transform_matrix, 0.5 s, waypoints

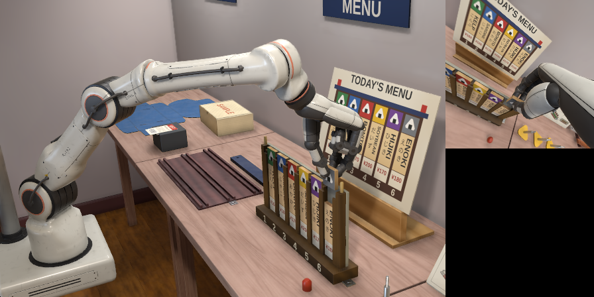R 637 -456 258, 2 0 -100, 100 -2 2, 5, tips 21 53 176, 33 78 178, 8 79 177, -15 60 79, -31 59 72. Base. Camera 27 -1364 732, 34 87 -36, 92 -39 -8
matrix: 0.017 1.000 0.020 0.637 1.000 -0.017 -0.001 -0.456 0.000 0.020 -1.000 0.258; gripper: 0.005; thumb: 0.021 0.053 0.176; index: 0.033 0.078 0.178; middle: 0.008 0.079 0.177; ring: -0.015 0.060 0.079; little: -0.031 0.059 0.072
base: 0.000 0.000 0.000

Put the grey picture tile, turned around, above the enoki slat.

matrix: 0.022 1.000 0.016 0.638 1.000 -0.022 0.004 -0.454 0.004 0.016 -1.000 0.258; gripper: 0.000; thumb: 0.022 0.067 0.172; index: 0.032 0.071 0.175; middle: 0.008 0.074 0.175; ring: -0.015 0.061 0.079
